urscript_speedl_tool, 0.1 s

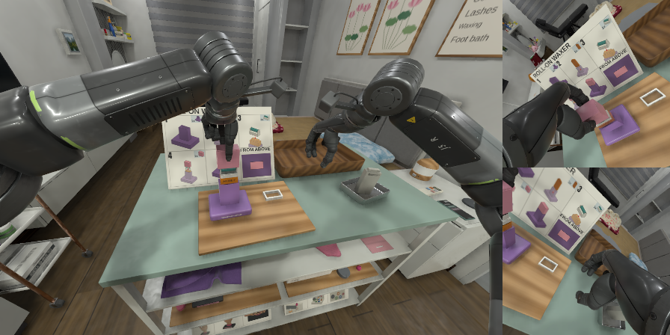R 197 226 407, 0 100 1, -25 -1 97, 40, tips 14 19 124, 24 74 125, 6 74 125, -9 40 66, -22 39 59. L -53 212 393, 0 100 0, 25 0 -97, 26, tips 15 -26 124, 23 -67 125, 7 -67 125, -10 -43 56, -22 -42 51. Camera 431, 3 55 84, 100 -5 0

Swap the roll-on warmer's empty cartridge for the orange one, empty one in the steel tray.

speedl(in_tool([0.000, 0.000, 0.000, 0.00, 0.00, 0.00]), a=5) # right
rq_move(149) # right
set_thumb([0.000, 0.000, 0.000]) # right
set_index([0.000, 0.000, 0.000]) # right
set_middle([0.000, 0.000, 0.000]) # right
set_ring([0.000, 0.000, 0.000]) # right
set_little([0.000, 0.000, 0.000]) # right
speedl(in_tool([0.009, -0.005, 0.033, 0.07, 0.10, 0.00]), a=5) # left
rq_move(225) # left
set_thumb([0.000, 0.000, 0.000]) # left
set_index([0.000, 0.000, 0.000]) # left
set_middle([0.000, 0.000, 0.000]) # left
set_ring([0.000, 0.000, 0.000]) # left
set_little([0.000, 0.000, 0.000]) # left
